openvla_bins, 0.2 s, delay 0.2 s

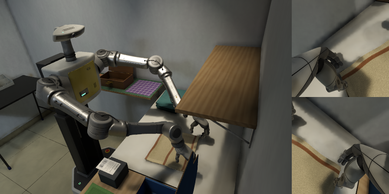R 205 357 1025, -13 78 61, 88 37 -28, 50, tips 13 18 134, 25 84 135, 7 84 135, -12 84 131. L 326 235 1206, -14 78 61, -88 -38 29, 49, tips 13 -18 134, 25 -83 135, 7 -83 135, -11 -85 131. Base. Camera 904, -10 -85 -52

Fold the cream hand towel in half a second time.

128 126 127 128 128 128 122 128 128 128 128 128 128 128 128 128 128 128 128 128 126 127 128 128 128 123 128 128 128 128 128 128 128 128 128 128 128 128 128 128 128
